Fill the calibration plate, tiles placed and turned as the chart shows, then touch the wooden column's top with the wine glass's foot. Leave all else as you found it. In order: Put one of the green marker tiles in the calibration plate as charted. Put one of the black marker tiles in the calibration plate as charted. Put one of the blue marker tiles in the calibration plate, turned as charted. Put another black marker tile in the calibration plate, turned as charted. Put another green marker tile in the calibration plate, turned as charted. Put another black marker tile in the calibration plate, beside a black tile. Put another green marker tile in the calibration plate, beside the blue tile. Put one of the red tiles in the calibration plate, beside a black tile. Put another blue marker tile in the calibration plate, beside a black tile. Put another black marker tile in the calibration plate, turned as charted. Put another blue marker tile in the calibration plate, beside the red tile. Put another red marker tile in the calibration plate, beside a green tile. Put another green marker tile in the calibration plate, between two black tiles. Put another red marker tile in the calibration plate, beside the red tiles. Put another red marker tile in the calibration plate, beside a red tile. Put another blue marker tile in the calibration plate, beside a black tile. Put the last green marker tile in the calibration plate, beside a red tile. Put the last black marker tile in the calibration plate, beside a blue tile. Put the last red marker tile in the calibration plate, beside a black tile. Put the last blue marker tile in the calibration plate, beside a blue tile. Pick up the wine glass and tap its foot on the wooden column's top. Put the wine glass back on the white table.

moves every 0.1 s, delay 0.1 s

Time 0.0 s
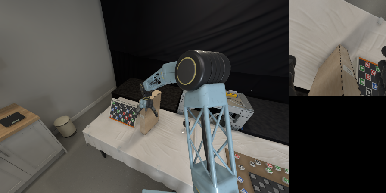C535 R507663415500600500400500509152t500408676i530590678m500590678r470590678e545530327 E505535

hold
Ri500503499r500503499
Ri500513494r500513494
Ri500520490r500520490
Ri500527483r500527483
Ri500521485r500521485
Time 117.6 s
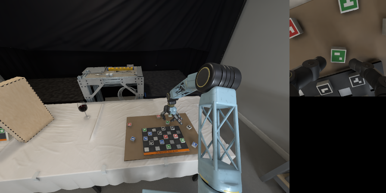C535 R561692427500600499595500470042t500466675i530623659m500532678r470623658e572545343 E505535

R500508500
R501516501500501500500
R501520501
R501517500t500501500i500502498m500499500
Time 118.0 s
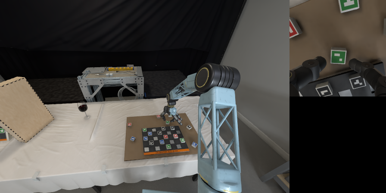C535 R562695427500600500595500470042t500466675i530623659m500532678r470623658e572546344 E505535

R500511499t500504500m500495500
R499507500e503503503
Rt500504500m500495500
Rt500504500m500495500
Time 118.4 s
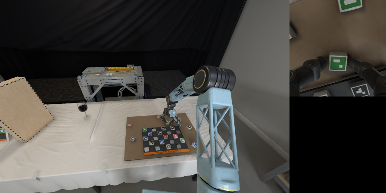C535 R562700427500600500595500469036t500469675i530622659m500528678r470623658e573548347 E505535

Rm500495500
Rt500499501m500499500
Rt500505499i500501499m500490497r500499500
Rt500512496i500497502m500480492r500496503
Rt500517494i500493505m500475490r500493506
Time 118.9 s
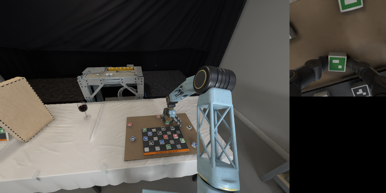C535 R562700427500600500595500469031t500470676i530622660m500525678r470622659e573549347 E505535

R501495500i500492506r500494505
R501485500t500517494i500495503m500476490r500495504
R497477495500494500500i500498501r500495503
R490473488500484500500r500496503
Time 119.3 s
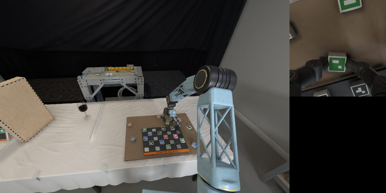C535 R562697427500600500595500470028t500472675i530607671m500523677r470612668e573546344 E505535

R482477477500471500500i500503498r500498501
R476485469500460500500e507482479
R471494462500453500500e509486482
R470499461499451501500
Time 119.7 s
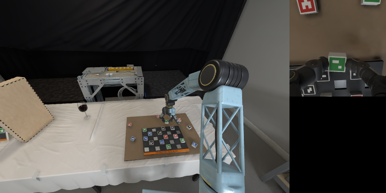C535 R556689419500600500600500505028t500472675i530604673m500523677r470605672e574540338 E505535

R469499461499450501500
R470500461499450500500
R470500461499450500500e507493489
R470500461499451500500e509495491
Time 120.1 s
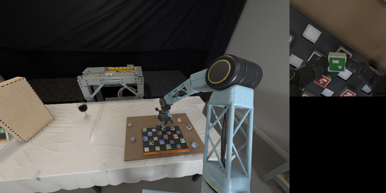C535 R542689402501600501567499574028t500472675i530605672m500523677r470603673e576534331 E505535

R473501463499454501500
R475502467499458501500
R479504473499466501500
R484504480499475500500
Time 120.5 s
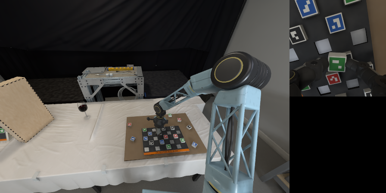C535 R532689389501600500517499598028t500472675i530605672m500523677r470603673e578533329 E505535

R490503488499484500500
hold
R500501499
hold
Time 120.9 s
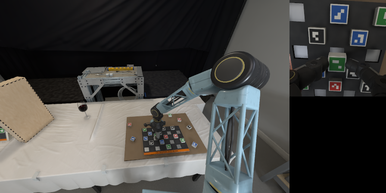C535 R527691383501600500491500600028t500472675i530605672m500523677r470603673e578533329 E505535

hold
R500508500501500500500
R499515499
R499516499501500500500
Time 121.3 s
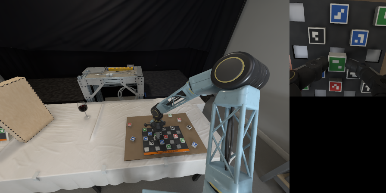C535 R527692384501600500492500600028t500472675i530605672m500523677r470603673e578534330 E505535

R499511499e499505507
R501507499
R500506499
R500504500
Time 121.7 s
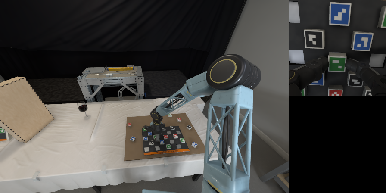C535 R527697383501600501492499600028t500472675i530605672m500523677r470603673e576536333 E505535

hold
hold
hold
Rt500512496i500502499m500481493r500504498
Rt500504499i500501500m500493498r500501499
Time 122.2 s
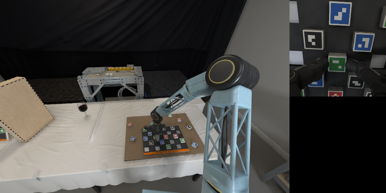C535 R527698383501600501492499600028t500472675i530605672m500523677r470603673e577537334 E505535

Rt500499500m500501500r500499500
Rr500499501
Rt500499500r500496502
Rt500499500m500501500
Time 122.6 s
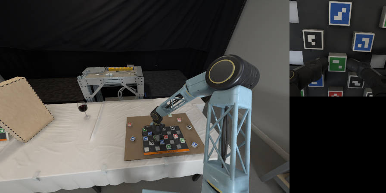C535 R527698383501600501492499600031t500471675i530605672m500525678r470603673e576537334 E505535

R500499500t500498500i500503498m500502500r500501500
R500491500t500495500m500504500r500502499
R498482501500498500500m500504500
R489476507500491500500t500497500i500509494m500504500r500510493
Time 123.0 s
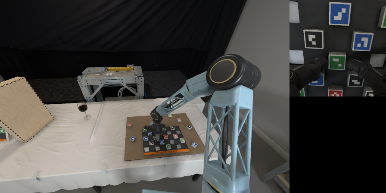C535 R527694383501600501491499600038t500467675i530605672m500529678r470602674e577535331 E505535

R477478515500483500500t500500501i500511492r500515490
R462485524500473500500i500515489r500514490e501515517
R452492529500465500500r500512491
R447498533499461500500i500509493r500505495
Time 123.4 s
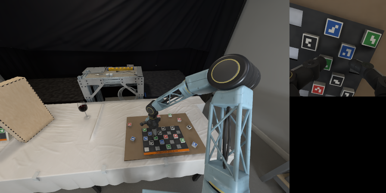C535 R514687392500600501458499591041t500467676i530617664m500531678r470616664e577539336 E505535

R445500534499460500500t500499500i500508493r500505496
R445501533500461500500i500505496r500505496e487539539
R446500533501461501500i500503497
R447500533501461501500r500505496
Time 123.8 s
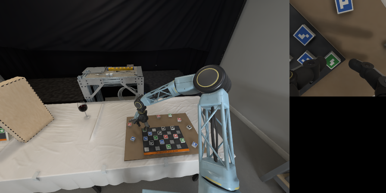C535 R495687403500600500421500561042t500466676i530624658m500531678r470620661e574550348 E505535

R447501533500462501500i500502498
R451505529500465500500
R457509526501469500500i500504496e474538525
R468511520502476500500r500501499
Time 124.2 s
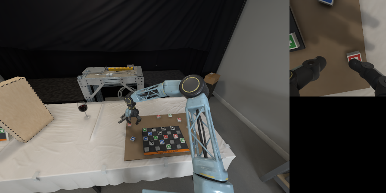C535 R475689416500600499401500514042t500466676i530622659m500531678r470624658e565567361 E505535

R477510514501484501500
R489506507501492501500i500504496
R496502502501497500500
hold
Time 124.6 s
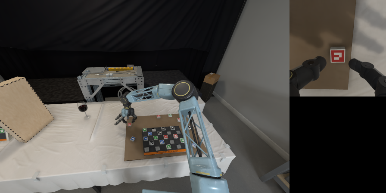C535 R467692421500600500400500493042t500466676i530622660m500531678r470625657e558577367 E505535

hold
hold
R500507500500497501500
R500515500500494501500
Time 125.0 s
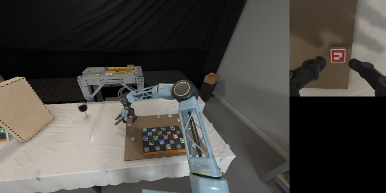C535 R467692421500600500400500493042t500466676i530622660m500531678r470625657e557577367 E505535

R500520500500495500500
R500517499t500502500i500503497m500499500
R499511499t500505500m500496500
R500507500
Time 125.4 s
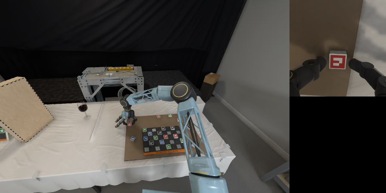C535 R467699421500600500401500488041t500467676i530622660m500531678r470625657e557580369 E505535

Rt500505500m500496500
Rt500505500m500496500
Rt500505500m500496500
Rt500502499m500497499
Rt500508497i500501499m500487496r500495504
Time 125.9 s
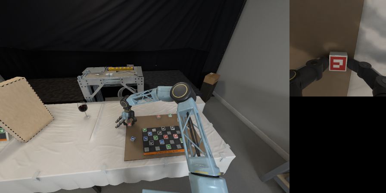C535 R466700421500600500401500488031t500472676i530621660m500527678r470625657e557581369 E505535

Rt500514495i500497503m500477492r500493506
Rt500516494i500493505m500475490r500493506
R500495500t500517494i500492506m500474490r500492506
R500485500i500492506r500492506e504496498
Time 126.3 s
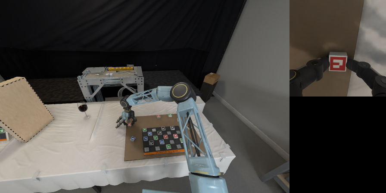C535 R466700421500600500401500488028t500473675i530617664m500525677r470619662e557581369 E505535

R507477496500503500500i500492505r500492506
R520473491500509500500i500493504r500492505
R537477483500517500500r500492505
R551486476500525500500i500494503r500493504e538462476
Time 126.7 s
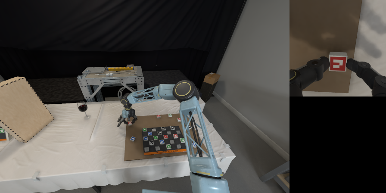C535 R470693419500600500400500493028t500474675i530606671m500525677r470609669e560575366 E505535

R561495472499529500500i500493504r500493504
R563498470499530501500
R563499470499531501500i500495502r500495502e535465468
R563499470499531500500e532467466
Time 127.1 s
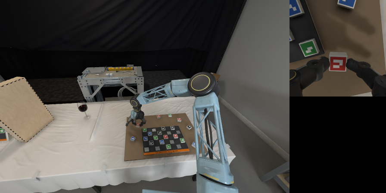C535 R494689407499600501406499534028t500474675i530599675m500525677r470600674e578556352 E505535

R563500471498531500500i500497501r500497501e528469465
R562499471499530500500i500498501r500497501e524469464
R563500470499530500500e522470463
R562500470499530500500e519472462
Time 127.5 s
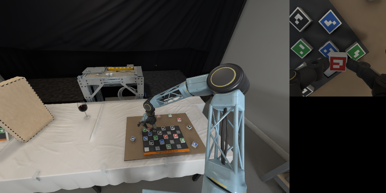C535 R519689395499600501429498570028t500474675i530596676m500525677r470596675e588543337 E505535

R561500471499529500500e508471462
R557499473499528500500e497470463
R554500474499526500500e489471466
R550502476499525500500e485477471
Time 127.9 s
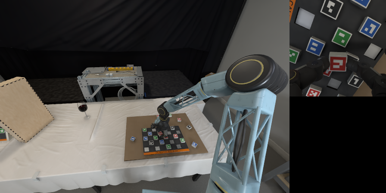C535 R543689384498600501463498593028t500474675i530595676m500525677r470595676e589531322 E505535

R545503479499522499500e489483478
R535504484499517499500e495490486
R525503489500511499500e496494492
R512502494500506500500e496497496
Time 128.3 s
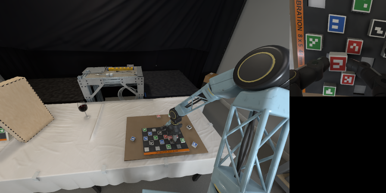C535 R558690376499600501488499599028t500474675i530595676m500525677r470595676e586526316 E505535

Re497498499
hold
hold
R500508500500499499500
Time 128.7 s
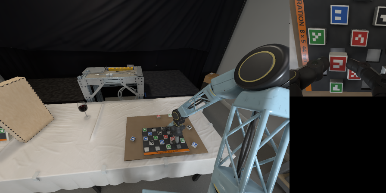C535 R561691375498600501493499600028t500474675i530595676m500525677r470595676e585526314 E505535

R501514500501499499500
R500516500
R500511499
R500508499
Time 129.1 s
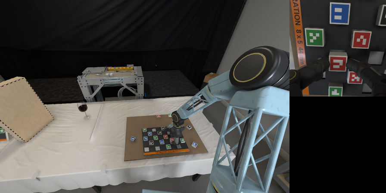C535 R561696375499600502492498600028t500474675i530595676m500525677r470595676e584528319 E505535

R500506500
hold
hold
R500500500
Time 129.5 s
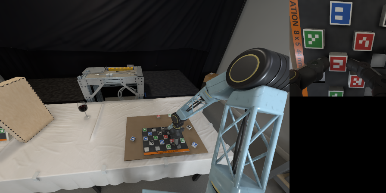C535 R561698375499600501492498600028t500474675i530595676m500525677r470595676e584529320 E505535

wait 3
Rt500514496m500478492
Rt500506498m500490497
Rt500499500m500500501
Rm500501500
Rt500499500
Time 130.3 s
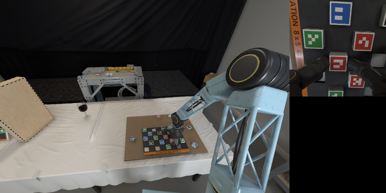C535 R561698375499600502492498600030t500473675i530595676m500527678r470595676e584529320 E505535

Rt500499500m500500499
Rt500498500m500500499
Rt500498500
hold
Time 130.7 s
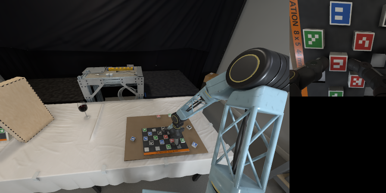C535 R561698375499600502492498600033t500472675i530595676m500528678r470595676e584529320 E505535

R500493500t500496500m500503500
R501484501t500495500
R506477511500501500500t500497500i500510495r500510495
R513478526500502500500i500518490r500516491
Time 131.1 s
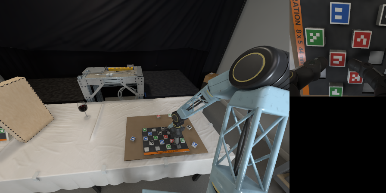C535 R562692376499600502493498600039t500467675i530597675m500530677r470597675e585526316 E505535

R523484545499503500500t500499501i500519489r500517490e507506507
R529491557499504500500i500516489m500501501r500515490
R532497565499505500500i500513490r500512492
R534500566500506500500r500509493
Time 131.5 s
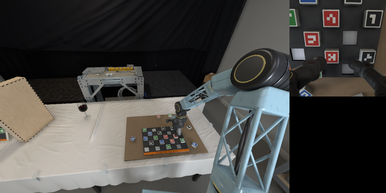C535 R573688396499600500498500600042t500466676i530619662m500531678r470618663e590531322 E505535

R534501566500505499500i500505495r500507495
R533501565500505499500i500502498
R530504561501505499500e515534531
R527508554501505499500i500501499r500501499
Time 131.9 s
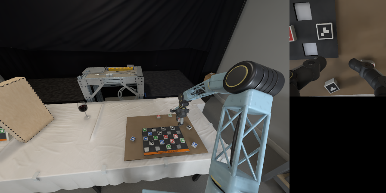C535 R586688422499600499505501600042t500466676i530624657m500532678r470624657e596544334 E505535

R521511542
R515510531501502500500
R509507517
Ri500501500
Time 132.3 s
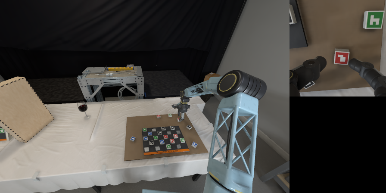C535 R593692435499600499509501600042t500466676i530624657m500532678r470625657e599553342 E505535

R499501501501500499500
hold
hold
R500507500
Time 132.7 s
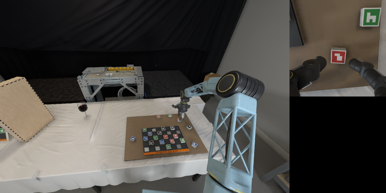C535 R593692436500600500509500600042t500466676i530625657m500532678r470625657e599554343 E505535

R501515501500501500500
R501520501
R500517501t500502500m500497500
R500511500t500506500m500494500
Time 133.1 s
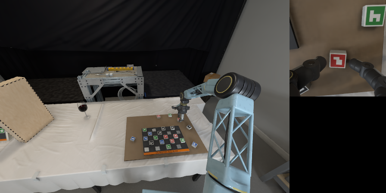C535 R593698436500600500510500599042t500466676i530625657m500531678r470625657e599557345 E505535

R500507500
Rt500505500m500494500
Rt500505500m500494500
Rt500504499i500499501m500494498r500499501
Rt500510496i500496503m500485494r500494505
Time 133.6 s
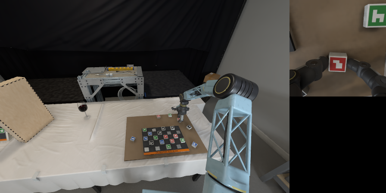C535 R593700436500600500510500599030t500472676i530625657m500526679r470625657e599559346 E505535

Rt500516494i500493506m500476490r500493506
Rt500517493i500493506m500474489r500492506
R500500500t500517494i500492506m500473489r500492506
R500495500i500492506r500492506
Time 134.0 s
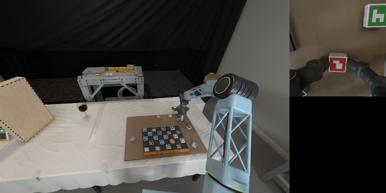C535 R593700436500600500510500599028t500473675i530618663m500525678r470617663e599559346 E505535

R500486500i500492506r500492505
R498477493500504500500i500492505r500492505
R494474480500511500500i500492505r500492505
R490478463500520500500r500492505
